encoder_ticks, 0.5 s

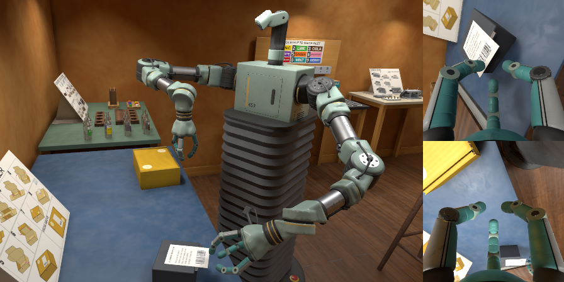R joints 97 40 -105 127 116 -94 24, 389 -161 183, 0 0 -100, 0 100 0, 30, tips 0 -23 147, 20 11 147, -19 11 147. L joints 53 45 -68 68 129 -44 7, 645 230 80, 47 -67 -57, -87 -26 -41, 33, tips 0 25 146, 21 -12 147, -21 -12 147. Torso joints 425. Base. Camera 1180 619 660, -73 -59 -35, -64 77 5
3147,2508,857,3492,3366,979,2325,30,0,-23,147,20,11,147,-19,11,147,2656,2562,1279,2824,3515,1551,2131,33,0,25,146,21,-12,147,-21,-12,147,425,0,0,2048

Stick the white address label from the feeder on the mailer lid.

3147,2508,857,3492,3366,979,2326,30,0,-23,147,20,12,147,-20,12,147,2669,2511,1270,2781,3492,1564,2142,28,0,21,146,18,-11,146,-18,-11,146,425,0,0,2048
